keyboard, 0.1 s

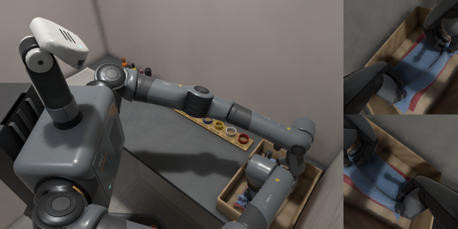R 241 875 419, -33 87 37, 62 50 -61, 11, tips 17 33 123, 25 61 124, 6 60 124, -14 60 121. L 369 874 528, -33 86 39, -46 -50 73, 9, tips 17 -34 123, 25 -60 124, 6 -60 124, -14 -59 121. Base. Camera 933, -3 72 69, 100 4 0

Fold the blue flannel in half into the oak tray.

R> a1 r1 w1 z11 index 0 2 0 middle 0 2 0 ring 0 2 0 L> a1 r1 w1 z11 index 0 -1 0 middle 0 -2 0 ring 0 -2 0
